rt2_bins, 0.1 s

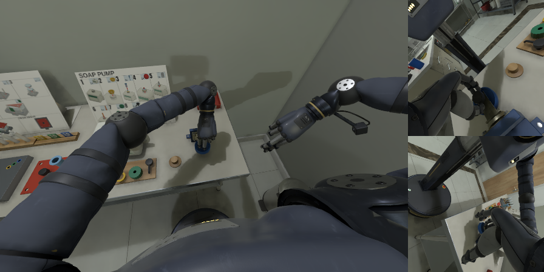R 311 -341 1004, 32 14 -94, -41 91 0, 96, tips 15 -8 124, 24 102 125, 6 102 126, -10 40 66, -22 39 60. L 438 -104 898, 0 0 -100, 95 -30 0, 30, tips 15 -23 124, 24 -68 125, 6 -68 125, -10 -42 56, -22 -41 51. Base. Head -16 55. Camera 119 -21 1415, 55 -16 -82, -27 -96 0

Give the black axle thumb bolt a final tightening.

0 128 128 128 128 128 128 2 128 128 128 128 128 128 128 128 128 128 128 128 128 128 128 128 128 128 128 127 168 152 128 128 128 128 128 128 128 128 128 128 128 129 128 128 130 128 128 128 128 128
